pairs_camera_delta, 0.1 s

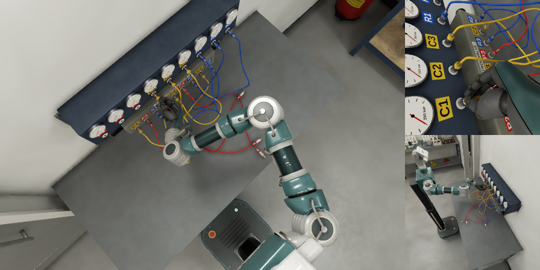R -153 -124 1046, -68 -71 17, 56 -36 74, 0, tips 18 47 122, 22 57 126, 3 59 128, -10 40 66, -22 39 60. Base. Camera 1322, 0 -22 -97

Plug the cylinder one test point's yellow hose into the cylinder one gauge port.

position x=+0 y=-1 z=+0 rotation rx=+0.1 ry=-0.1 rz=+0.0 grip=+1 thumb thumb_x=-1 thumb_y=+8 thumb_z=-3 index index_x=-1 index_y=-3 index_z=-1 middle middle_x=+1 middle_y=-11 middle_z=-5 ring ring_x=+0 ring_y=+0 ring_z=+0 little little_x=+0 little_y=+0 little_z=+0 | base forward=+0 left=+0 turn_left=+0.0
